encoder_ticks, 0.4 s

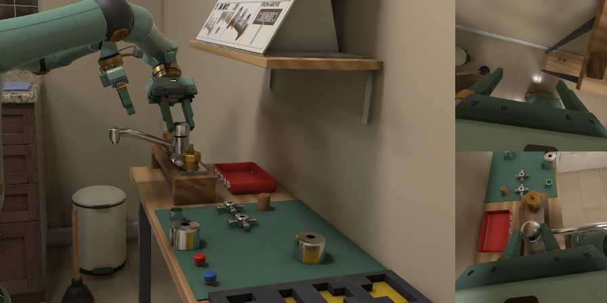R joints 123 -14 -122 62 -126 133 95, 551 -44 138, 11 -66 -74, -98 -18 2, 39. L joints 72 68 -48 129 112 -117 -87, 473 308 120, 34 0 -94, 0 -100 0, 110. Torso joints 231. Base. Camera 299 -1183 385, 30 92 -25, 95 -30 4
3451,1891,661,2753,619,3556,3131,39,2865,2825,1503,3518,3323,717,1053,110,231,0,0,2048

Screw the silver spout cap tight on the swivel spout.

3457,1904,673,2789,611,3543,3150,51,2866,2825,1503,3518,3324,716,1053,110,231,0,0,2048
